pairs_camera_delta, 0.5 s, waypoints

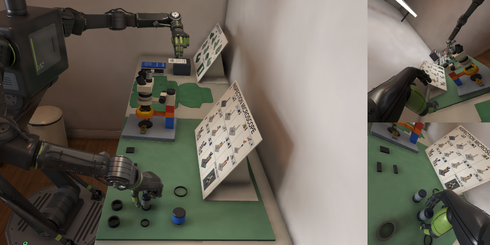R -122 244 953, -7 84 54, 68 -36 64, 44, tips 15 17 124, 24 76 125, 6 77 125, -10 40 66, -21 39 59. L -27 -329 1438, 6 100 5, -21 -4 98, 51, tips 15 -14 124, 24 -80 125, 6 -80 125, -10 -41 66, -21 -39 59. Base. Camera 778, 6 -84 -54

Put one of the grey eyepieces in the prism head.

R: position x=+1 y=+0 z=+0 rotation rx=+0.0 ry=+0.1 rz=-0.1 grip=-24 thumb thumb_x=+0 thumb_y=+12 thumb_z=+0 index index_x=+0 index_y=-13 index_z=+0 middle middle_x=+0 middle_y=-13 middle_z=+0 ring ring_x=+0 ring_y=+0 ring_z=+0 little little_x=+0 little_y=+0 little_z=+0 | L: position x=+0 y=+0 z=+0 grip=+1 thumb thumb_x=+0 thumb_y=+0 thumb_z=+0 index index_x=+0 index_y=+0 index_z=+0 middle middle_x=+0 middle_y=+0 middle_z=+0 ring ring_x=+0 ring_y=+0 ring_z=+0 little little_x=+1 little_y=+0 little_z=+0 | base forward=+0 left=+0 turn_left=+0.0
